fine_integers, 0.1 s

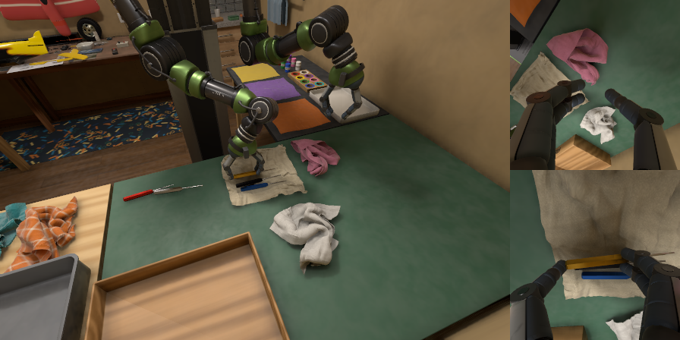R 436 65 42, 0 0 -100, 1 100 0, 76, tips 0 -49 145, 12 45 147, -12 44 147. L 466 365 222, 0 0 -100, 77 64 0, 28, tips 0 23 145, 12 -22 146, -12 -22 147. Base. Camera 985 -63 600, -69 21 -70, 32 95 -4
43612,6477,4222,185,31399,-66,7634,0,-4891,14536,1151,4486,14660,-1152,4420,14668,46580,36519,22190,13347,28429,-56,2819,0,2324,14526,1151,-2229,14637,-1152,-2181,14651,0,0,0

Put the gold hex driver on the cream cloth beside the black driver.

43587,6833,3429,174,31405,-17,6181,0,-3801,14528,1152,3551,14634,-1151,3601,14641,46582,36489,22199,13350,28431,-51,2854,0,2317,14531,1152,-2294,14649,-1151,-2170,14656,5,25,2
